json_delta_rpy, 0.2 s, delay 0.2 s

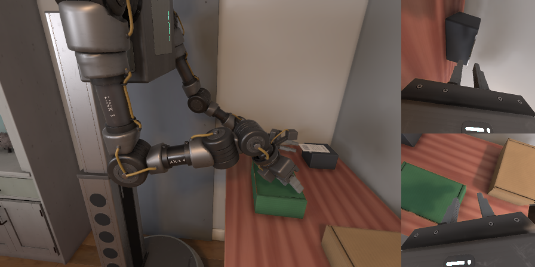R 519 -167 149, 64 16 -75, 44 -88 19, 42. L 670 236 76, 93 -34 -12, 12 -1 99, 24. Base. Camera 299 -685 513, -7 92 -38, 100 8 0

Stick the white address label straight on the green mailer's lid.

{"left": {"position": {"x": 15.4, "y": 0.1, "z": -0.3}}}
